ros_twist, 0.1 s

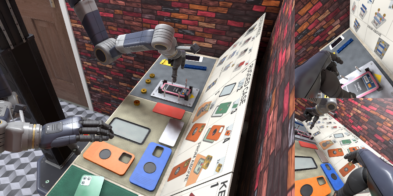R 436 -226 143, 40 36 -85, 63 56 53, 96, tips 15 -12 123, 21 106 124, 4 106 125, -13 107 122, -28 104 102. L 532 234 105, 5 2 -100, 0 -100 -2, 58, tips 15 2 124, 15 -97 125, 6 -44 74, -10 -41 66, -21 -39 60. Base. Camera 755 -508 635, -34 67 -66, 91 42 -3

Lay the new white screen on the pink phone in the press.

right_twist: {linear: {x: 0.000, y: 0.000, z: 0.000}, angular: {x: 0.00, y: 0.00, z: 0.00}}
right_gripper: {position: 0.096}
right_thumb: {thumb_x: 0.000, thumb_y: 0.000, thumb_z: 0.000}
right_index: {index_x: 0.000, index_y: 0.000, index_z: 0.000}
right_middle: {middle_x: 0.000, middle_y: 0.000, middle_z: 0.000}
right_ring: {ring_x: 0.000, ring_y: 0.000, ring_z: 0.000}
right_little: {little_x: 0.000, little_y: 0.000, little_z: 0.000}
left_twist: {linear: {x: -0.020, y: 0.206, z: 0.060}, angular: {x: 0.24, y: -0.98, z: 0.05}}
left_gripper: {position: 0.071}
left_thumb: {thumb_x: -0.026, thumb_y: 0.018, thumb_z: -0.006}
left_index: {index_x: 0.000, index_y: 0.000, index_z: 0.000}
left_middle: {middle_x: 0.000, middle_y: 0.000, middle_z: 0.000}
left_ring: {ring_x: 0.000, ring_y: 0.000, ring_z: 0.000}
left_little: {little_x: 0.000, little_y: 0.000, little_z: 0.000}
cmd_vel: {linear: {x: 0.000, y: 0.000}, angular: {z: 0.00}}
